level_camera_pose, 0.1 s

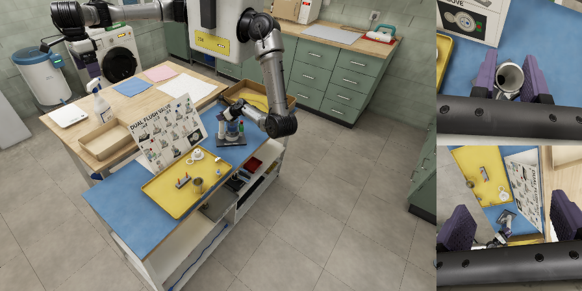R -461 391 800, 0 100 -5, -71 4 70, 94. L 14 826 1106, -66 62 42, 53 0 85, 30. Base. Camera 1012, 0 69 72, 100 0 0
R385598450500600495429504570094 L503706527434562542553500585030 B500500500

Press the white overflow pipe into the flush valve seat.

L503706527434562542553500585042
